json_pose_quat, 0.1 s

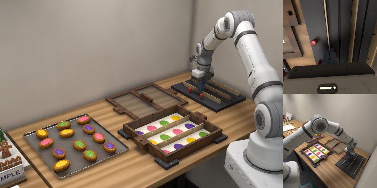R 7 -649 31, 0 0 -100, -93 -36 0, 2. Base. Camera 764 860 869, -25 -85 -46, -96 28 1
{"arm": {"position": [0.007, -0.649, 0.031], "rotation": [0.001, 0.825, -0.565, 0.001], "gripper": 0.002}, "base": [0.000, 0.000, 0.000]}

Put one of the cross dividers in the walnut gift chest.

{"arm": {"position": [0.007, -0.649, 0.036], "rotation": [0.002, 0.825, -0.565, 0.001], "gripper": 0.000}}
